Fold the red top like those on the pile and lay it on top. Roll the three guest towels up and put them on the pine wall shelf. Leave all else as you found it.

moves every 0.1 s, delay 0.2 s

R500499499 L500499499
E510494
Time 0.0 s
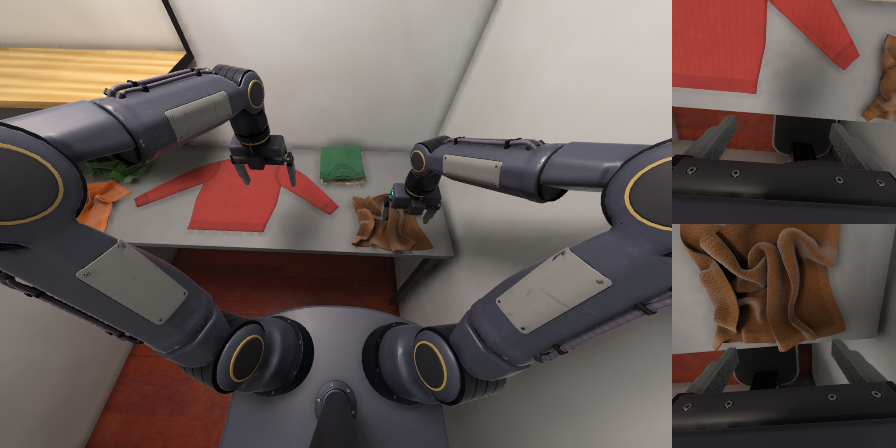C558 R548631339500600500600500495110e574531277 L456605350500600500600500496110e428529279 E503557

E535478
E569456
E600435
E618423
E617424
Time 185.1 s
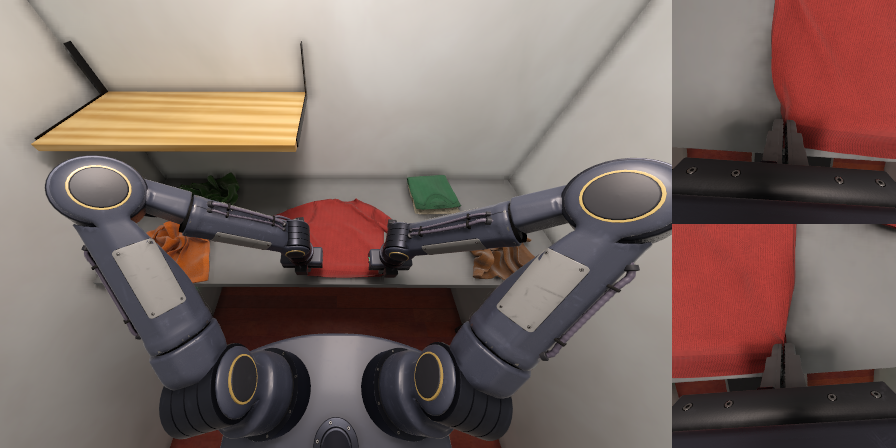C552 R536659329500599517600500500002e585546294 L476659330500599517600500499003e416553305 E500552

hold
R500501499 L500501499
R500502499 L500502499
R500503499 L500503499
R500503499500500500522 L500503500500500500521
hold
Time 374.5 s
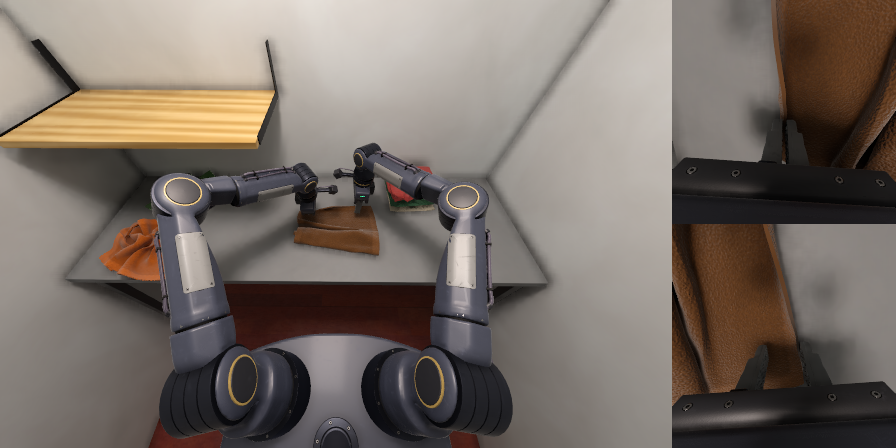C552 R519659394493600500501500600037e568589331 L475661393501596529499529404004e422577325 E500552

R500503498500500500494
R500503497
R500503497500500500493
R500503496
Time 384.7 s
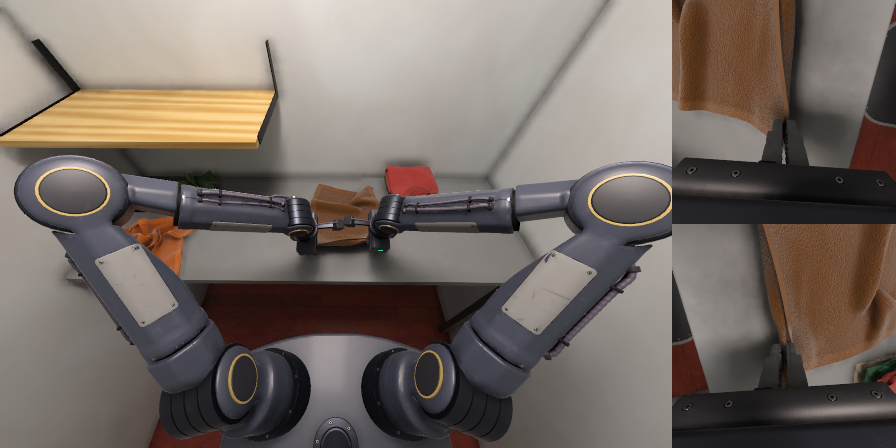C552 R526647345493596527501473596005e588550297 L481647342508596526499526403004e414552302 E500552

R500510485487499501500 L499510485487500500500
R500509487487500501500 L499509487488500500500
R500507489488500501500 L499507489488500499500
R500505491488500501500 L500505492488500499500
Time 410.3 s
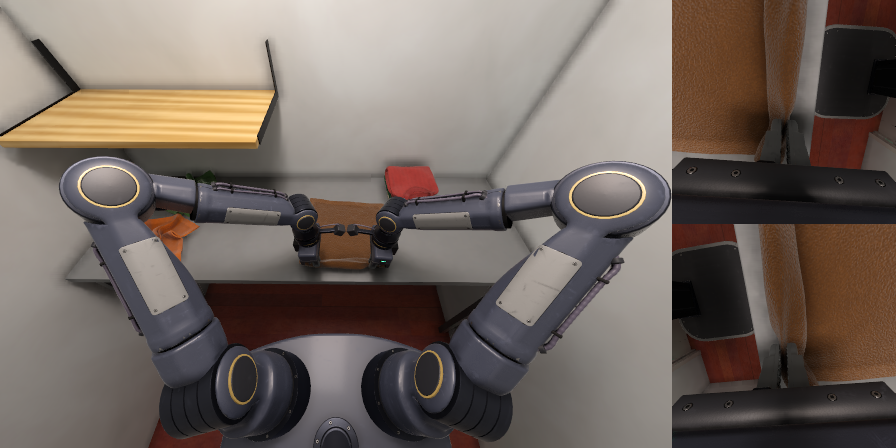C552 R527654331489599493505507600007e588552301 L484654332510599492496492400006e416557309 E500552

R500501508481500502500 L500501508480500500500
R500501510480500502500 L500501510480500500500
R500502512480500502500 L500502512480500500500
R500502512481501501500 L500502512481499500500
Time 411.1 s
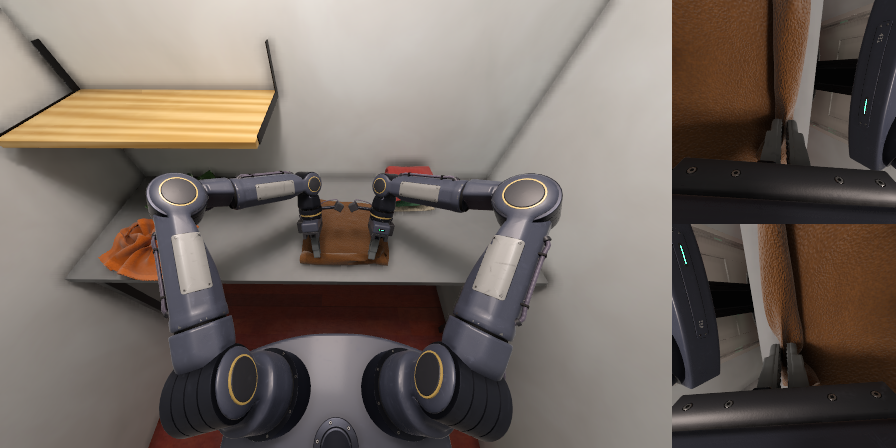C552 R527655340484579441503561579007e584576321 L484655341511579440496440420006e424581327 E500552

R500502504488500501500 L500502504487500501500
R500502499490500500500 L500502499490500501500
R500502494492500500500e498516506 L499502495492500500500
L499500494
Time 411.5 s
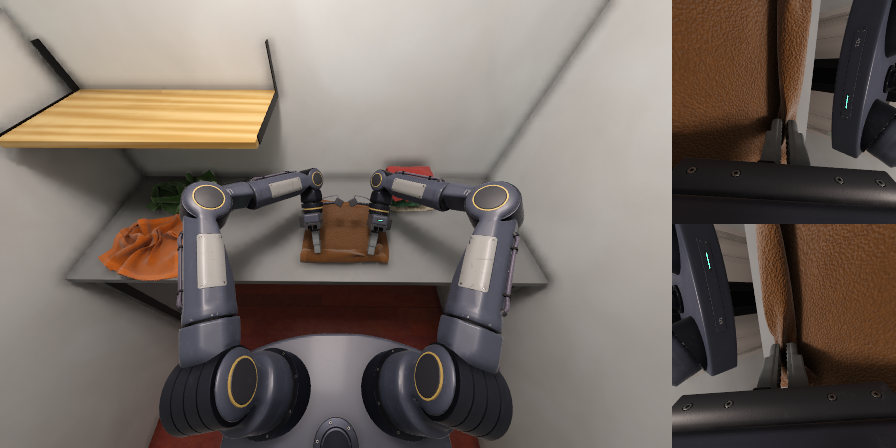C552 R527656342483568429502573569007e579585326 L484656343511568427497427432005e429589331 E500552

R500500497498500500500 L500500496498500500500
hold
hold
R500501506501500500500 L500501505501500500500
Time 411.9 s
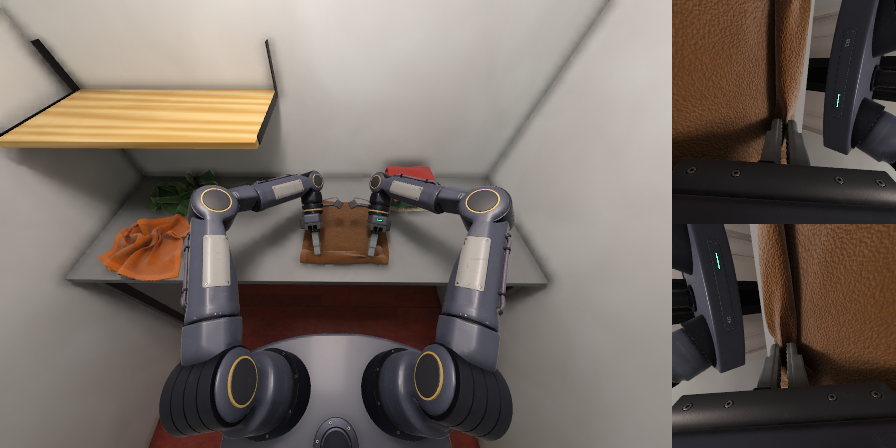C552 R527656341483564425503577564007e580587327 L484656342510564423497423436005e429591331 E500552

R500501512502500500500 L500501510502500500500
R500501512503500500500 L500501511503500500500
R500500507 L500500507
R500499503502500500500 L500499502502500500500
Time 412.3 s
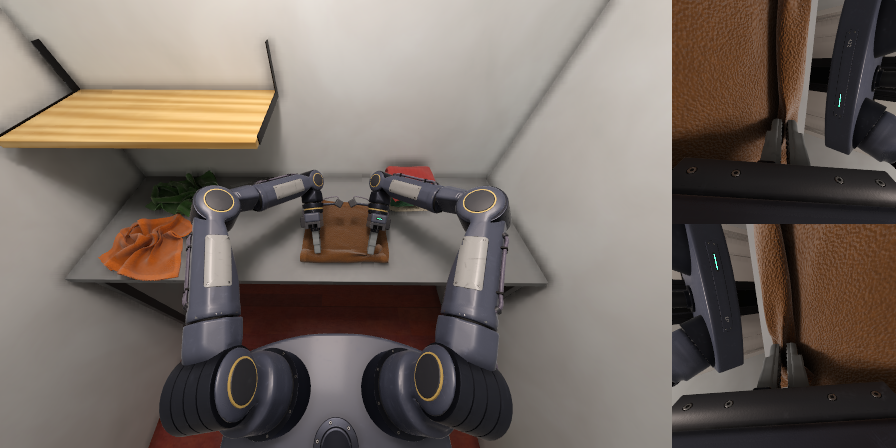C552 R527657344483565426503575566007e578588328 L484657345510565424497424435005e431592332 E500552

R500499499501500500517 L499499499502500500519e497502500
R500498497502500500500 L499498498
R500498497502500499523 L499498498501500500525
R500497499 L500497498502500500500
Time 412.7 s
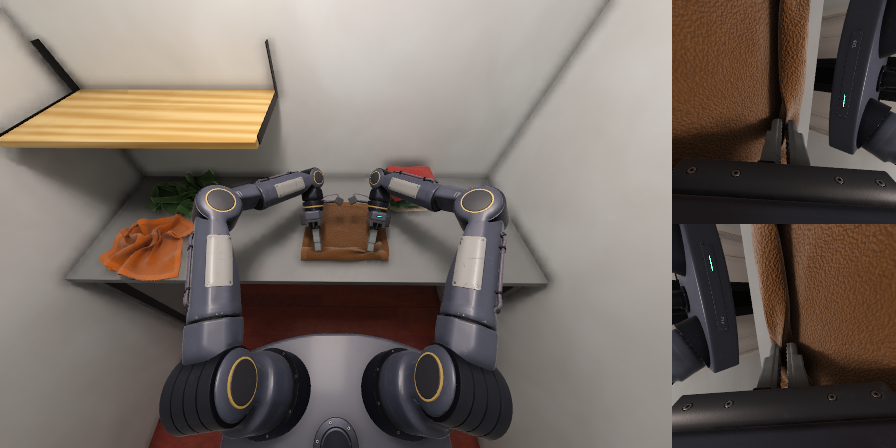C552 R527657345483567427502574567007e578587327 L484657346510567426497426433005e430592332 E500552

R500498500502500500500 L500498500503500500500
R499498503503500500500 L500498503503500500500
R500498505504500500500 L500499505503500500500
R499498507505500500500 L500499507505500499500
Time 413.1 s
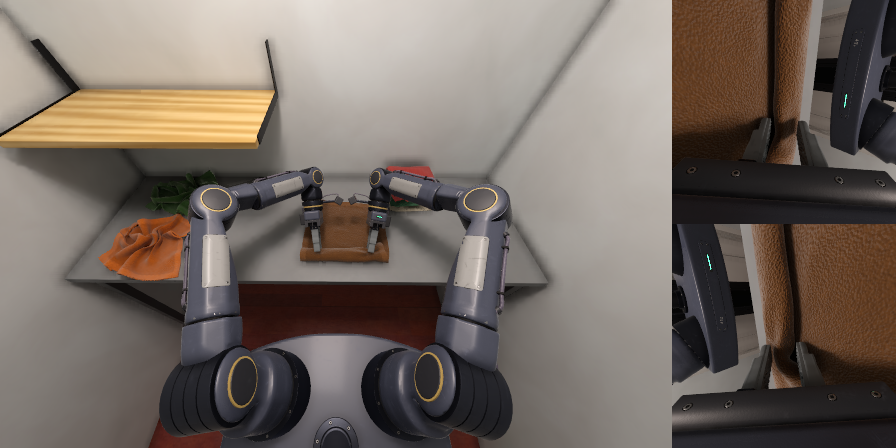C552 R527656346483569430503571570030e579586327 L484656346510569429497428430030e430590331 E500552

R500498508506500500503 L500498508507500499503
R500495508509500500500 L500494508509500500500
R500492507512500499503 L500491507512500500506
R500489505517500499500 L500489505517500499500
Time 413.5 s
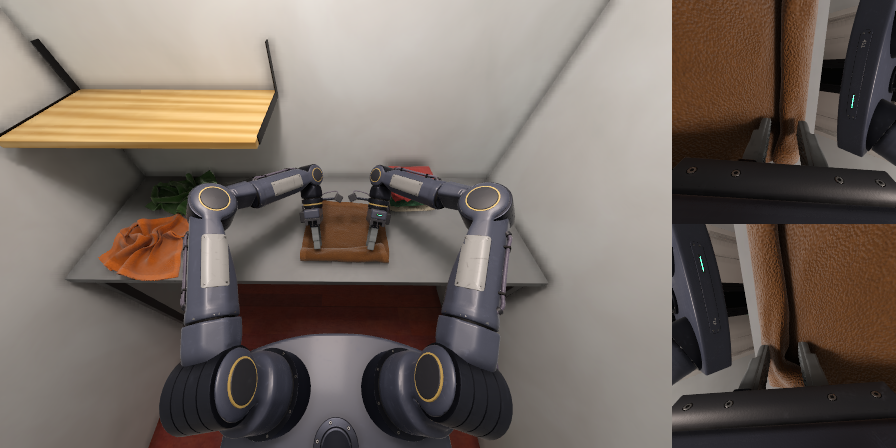C552 R527656349483574435503567575033e579583326 L484656349511574434496434425030e429587330 E500552

R500487504519500499504 L500488503519500499504
R500488501517501499500 L500488500517500499500
R500490498514500500500 L500490498514500499500
R500492497512500500500 L499492498512499499500
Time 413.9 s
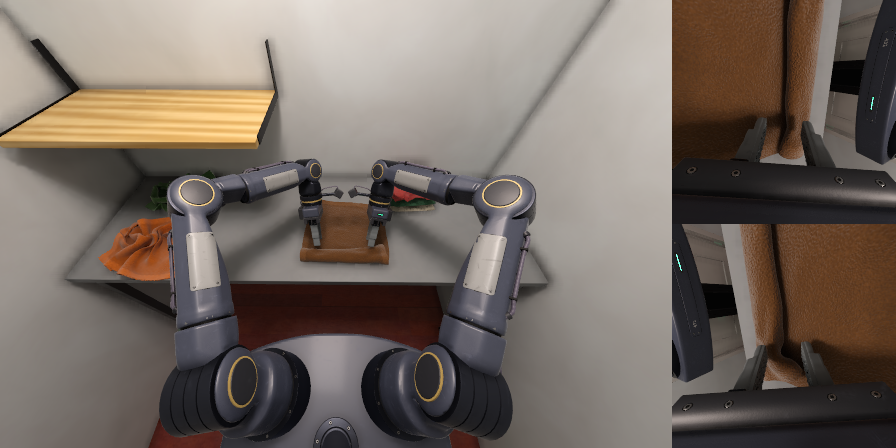C552 R527651351484587454504547588040e582572319 L484651351511587452496453412040e424576325 E500552

R500492497512500500504 L500492497512499499504
R500493496513500499500 L500493496513500499500
R500494494512500499500 L500494494512500500500
R500495494512500499500 L500495494512500500500
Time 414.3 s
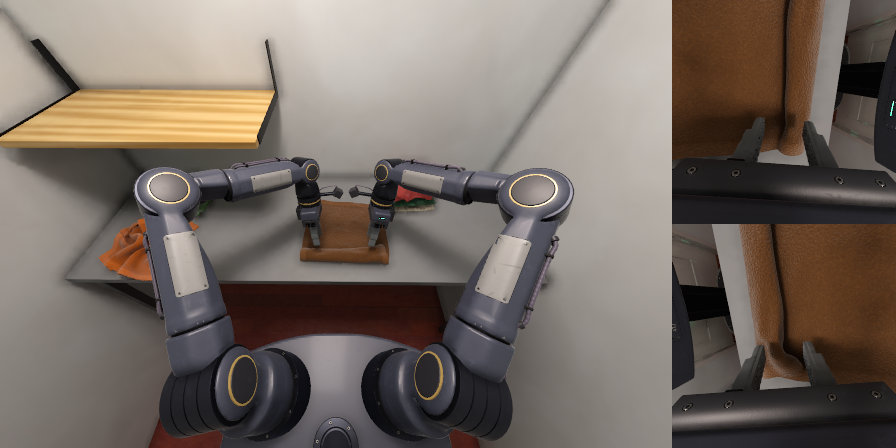C552 R527648350485595472504529596044e585563312 L484648350513595471496471404044e420567319 E500552

R500495494513500500500e507485483 L500495494513500499500
R500497493515500500500 L499496493515500499500e490482482
R500498491517500500504 L499498490517500499504e491481479
R499499489518500500500 L500499489517500498500
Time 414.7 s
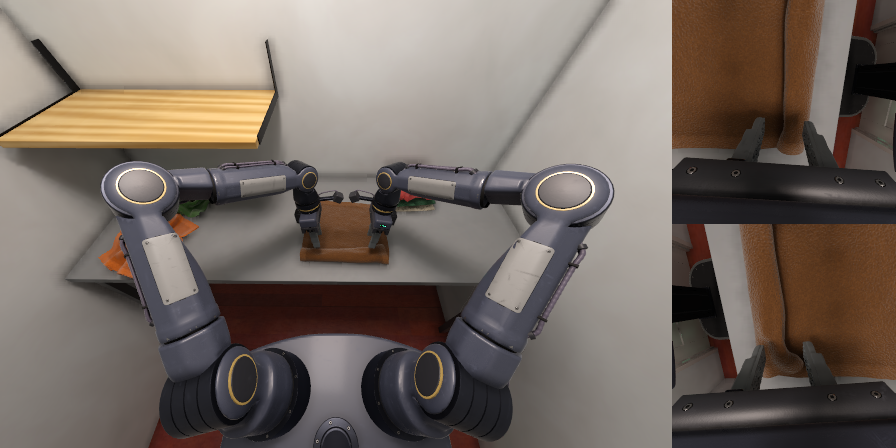C552 R527647348485598491504510599044e588556305 L484647348514599489496490401044e417560312 E500552

R500499487518500501506 L500499487517500497506
R500499486516500502500 L500499487516500497500
R500499487513500502500 L500500487513500498500
R500499491508500501500 L500499491508501498500
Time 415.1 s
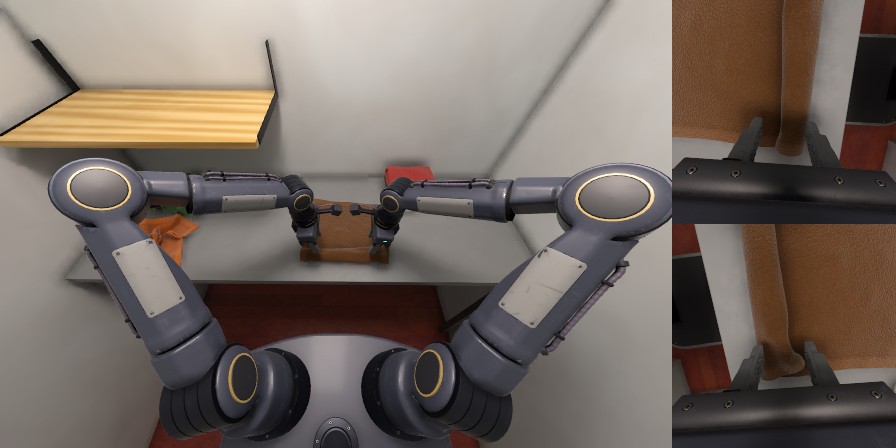C552 R527646344485598512504488599050e588547293 L484646344516598510496511401050e415551302 E500552

hold
hold
L500500499
R501502498500500499496 L500502498500500501492
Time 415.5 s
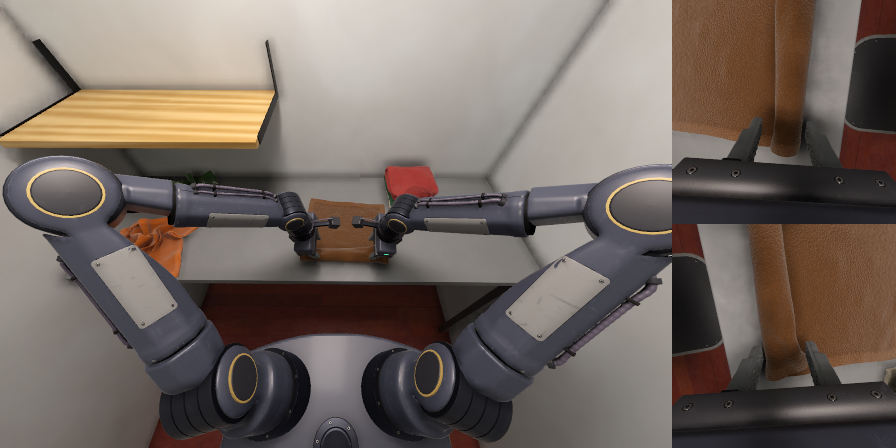C552 R527646341483596522505479598050e587544290 L484646342519596520495521402050e415548299 E500552

R505512497498500497500 L500512498500499503500
R509522497497501495492 L501522498500499506484
R510526498497501494500 L501526498500498506500
R507522498498501495500 L501522498500499505500
